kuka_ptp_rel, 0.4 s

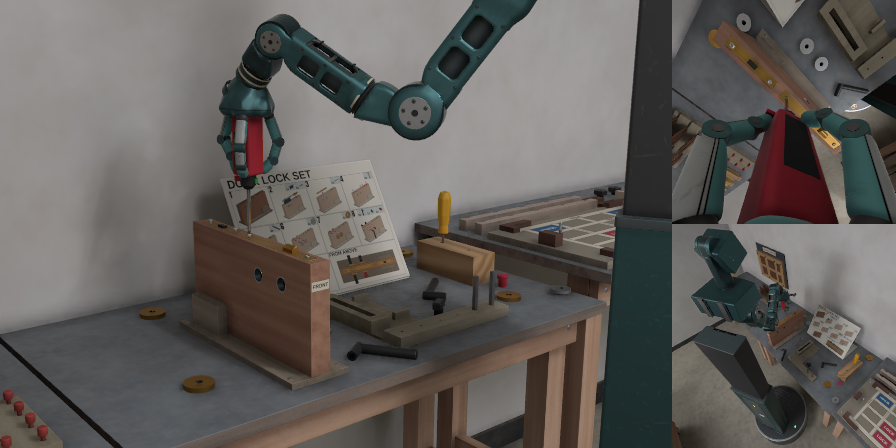R joints -13 28 96 -16 -85 -159, 573 79 340, 4 0 -100, -97 22 -3, 39, tips 0 -24 151, 27 16 151, -24 14 151. Torso joints 837. Base. Camera -189 1386 592, 40 -89 -23, -91 -41 0

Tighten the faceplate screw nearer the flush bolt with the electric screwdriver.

PTP_REL {A1 0.00, A2 -0.07, A3 -0.09, A4 0.00, A5 0.15, A6 0.04}
GRIP(23.8)
